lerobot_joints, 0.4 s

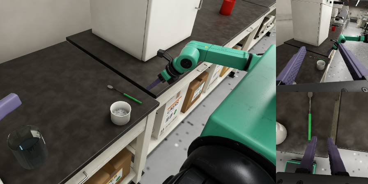R joints -5 64 -7 108 -124 55 19, 467 -275 86, 53 10 -84, 6 -99 -8, 25. L joints -5 50 40 100 -45 90 -47, 368 275 447, 36 -93 -7, -91 -37 20, 80. Torso joints 927. Camera 97 289 651, 46 -58 -67, -74 -67 8
{"right_j1.pos": -4.8, "right_j2.pos": 64.0, "right_j3.pos": -7.4, "right_j4.pos": 107.6, "right_j5.pos": -123.9, "right_j6.pos": 54.7, "right_j7.pos": 18.6, "right_grip.pos": 32, "left_j1.pos": -5.3, "left_j2.pos": 50.4, "left_j3.pos": 39.7, "left_j4.pos": 100.1, "left_j5.pos": -45.4, "left_j6.pos": 89.6, "left_j7.pos": -46.7, "left_grip.pos": 100, "t1.pos": 926.8}

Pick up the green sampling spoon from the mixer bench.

{"right_j1.pos": 17.8, "right_j2.pos": 57.3, "right_j3.pos": -26.6, "right_j4.pos": 98.6, "right_j5.pos": -126.0, "right_j6.pos": 62.0, "right_j7.pos": 17.8, "right_grip.pos": 32, "left_j1.pos": -5.2, "left_j2.pos": 50.5, "left_j3.pos": 39.7, "left_j4.pos": 100.1, "left_j5.pos": -45.3, "left_j6.pos": 89.6, "left_j7.pos": -46.5, "left_grip.pos": 100, "t1.pos": 925.7}
